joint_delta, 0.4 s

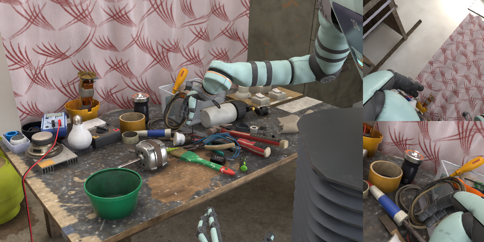R joints 11 48 6 110 165 81 -105, 519 -479 89, 34 12 -93, 36 -93 1, 49, tips 12 8 105, 17 70 106, 3 70 105. L joints 16 56 -46 106 2 58 74, 360 122 164, -14 -98 12, -96 10 -27, 81, tips 13 10 103, 18 -89 104, 3 -89 105. Torso joints 16. Camera 384 619 550, 12 -91 -39, -99 -13 0

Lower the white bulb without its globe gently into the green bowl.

R500486510499493505478501t500500500i500501500 L500500500501500500500500
